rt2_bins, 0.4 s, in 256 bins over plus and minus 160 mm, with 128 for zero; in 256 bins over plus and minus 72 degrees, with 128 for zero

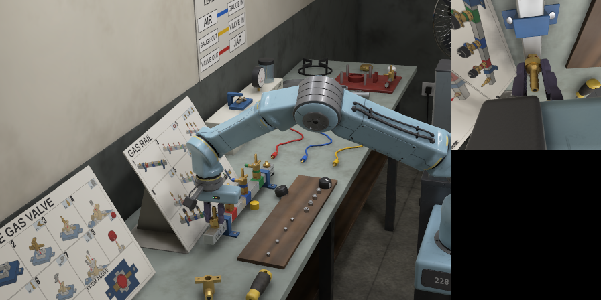R 177 -617 71, 1 -1 -100, -12 99 -1, 22. Base. Camera 1588 69 925, -84 -38 -39, -39 92 -5

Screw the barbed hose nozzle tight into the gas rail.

0 126 128 128 128 128 96 255 128 128 128
